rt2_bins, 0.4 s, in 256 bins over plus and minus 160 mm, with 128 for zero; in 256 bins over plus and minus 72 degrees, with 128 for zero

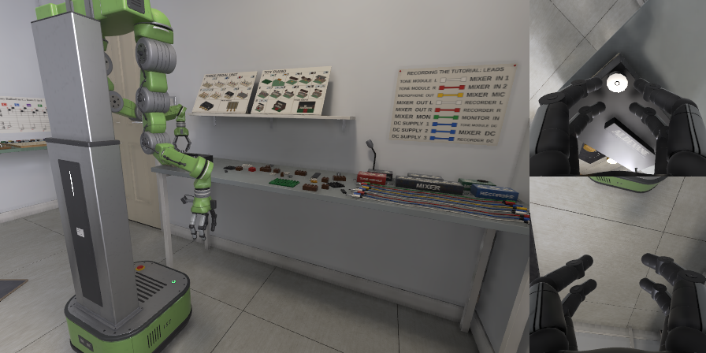R 36 -435 659, 0 0 -100, 98 22 0, 60, tips 18 -38 147, 18 38 147, -18 38 147, -18 -38 147. L 584 188 870, -5 -4 -100, 73 -68 0, 38, tips 18 27 147, 18 -27 147, -18 -24 147, -18 24 147. Base. Camera -654 -1023 1107, 87 42 -24, 44 -90 2

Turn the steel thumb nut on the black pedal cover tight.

0 128 128 128 128 128 128 134 128 128 128 128 128 128 128 128 128 128 128 128 134 129 128 128 128 164 186 128 127 128 128 129 128 128 128 128 128 128 128 128 128 128
